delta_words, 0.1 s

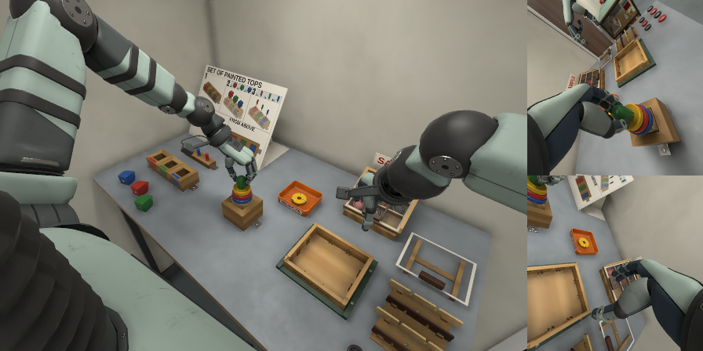R 202 378 350, 0 100 -1, 17 1 99, 64, tips 13 1 105, 20 77 105, 5 77 105, -8 34 55. L -59 436 515, 1 100 -1, -96 1 29, 17, tips 12 -25 104, 19 -56 105, 3 -52 104, -10 -49 102. Base. Camera 577, 0 63 77, 100 0 0

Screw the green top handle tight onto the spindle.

R right 0 tipaway 0 open 1t500500500i500500500m500500500r500500499 L near 1 cw 25 close 15t502482494i499515495m500504499r500500500 B500500500
